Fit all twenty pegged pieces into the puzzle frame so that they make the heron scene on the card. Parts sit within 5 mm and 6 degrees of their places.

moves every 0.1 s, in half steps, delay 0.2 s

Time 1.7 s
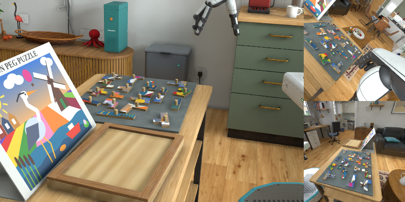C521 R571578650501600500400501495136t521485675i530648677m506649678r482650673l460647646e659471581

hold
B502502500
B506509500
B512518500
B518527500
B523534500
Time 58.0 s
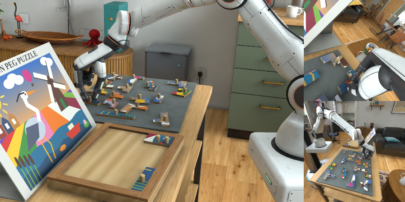C521 R448626579500600500402500483000t521551677i523580678m509561600r486557589l470557580e562525537

R500466500
R500464498m500500499r500501499
R502472498
R502484498
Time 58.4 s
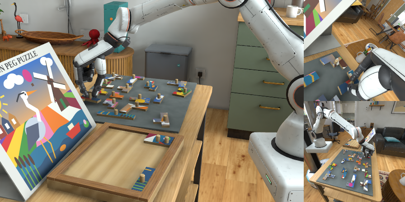C521 R448622579499600500402499483000t521551677i523580678m509562596r486558586l469558577e563524536

hold
hold
hold
R511492486500506500500
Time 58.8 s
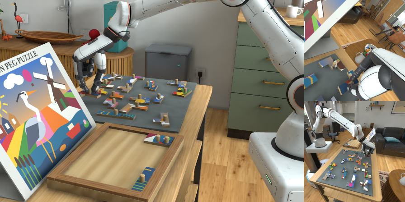C521 R448619579500600500402500483000t521551677i523580678m509562596r486558585l469558577e563523536

R522486468500514500500
R535486446500522500500
R544490432500528500500
R548492423502532498500
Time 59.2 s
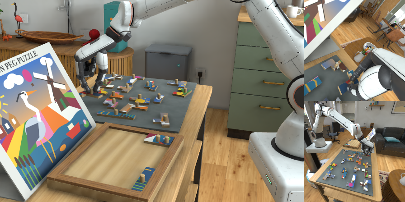C521 R450618576500600500401500488000t521551677i523580678m509562596r486558585l469558577e566520533

R552490417502534498500
R551488419500532498500
R545488430500526498500
R541488437500524498500
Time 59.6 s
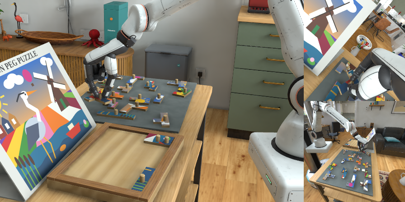C521 R460616560499600500401499512000t521551677i523580678m509562596r486558585l469558577e579508520

R538486441500524498500
R538488443500524498500i500496499
R538490443499524496500
R538492443499524496500
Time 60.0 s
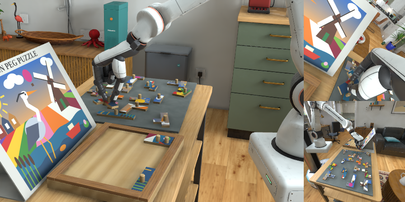C521 R470613544498600500406498533000t521551677i523580678m509562596r486558585l469558577e591502510

R538494439500526498500
R542496432500528498500
R548496423500532498500
R557498412500538498500
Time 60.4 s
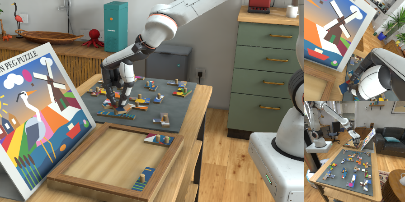C521 R479612531499600500414499551000t521551677i523581679m509562596r486558585l469558577e600500505

R564500400501542496500
R567500396501544496500
R567500394499544496500
R567500394497544495500
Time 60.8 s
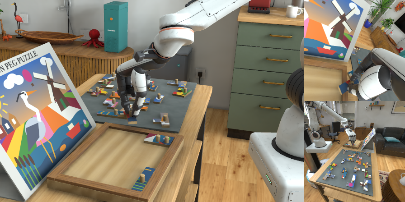C521 R491611512498600501432498573000t521551677i523581679m509562596r486558585l469558577e609499501

R563502402497542495500
R554504414497536495500
R545508428497530493500
R532514448497522493500
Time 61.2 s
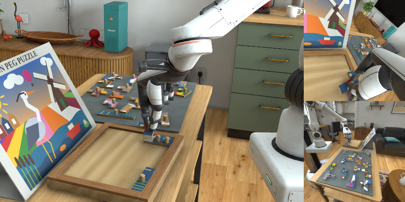C521 R505611491498600501458498591000t521551677i523581679m509562596r486558585l469558577e609499499

R520522468497514495500
R509526488
R502524498
R502516500
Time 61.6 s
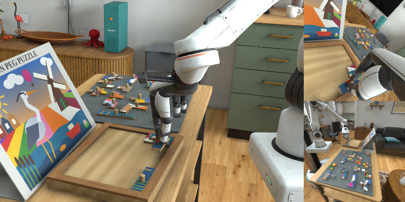C521 R511615480499600501472499596000t521551677i523581679m509562596r486558585l469558577e604499495

R500506500
R500500502
hold
hold
